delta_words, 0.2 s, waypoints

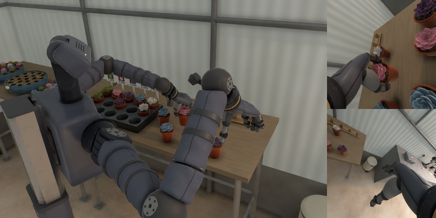R 184 487 702, 0 100 0, 80 0 59, 96, tips 15 -12 123, 21 106 124, 4 106 125, -13 107 122, -28 104 102. L 63 760 1291, -4 96 28, -99 0 -14, 63, tips 16 -8 124, 24 -85 126, 6 -87 125, -9 -40 59, -21 -40 53. Base. Camera 875, -3 49 87, 100 6 0

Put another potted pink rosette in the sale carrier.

R left 1 up 1 tipaway 0t500500500 L left 15 up 48 away 9 tipaway 0 close 14t500487500i500507500m500507500r500499498l500499498 B500500500
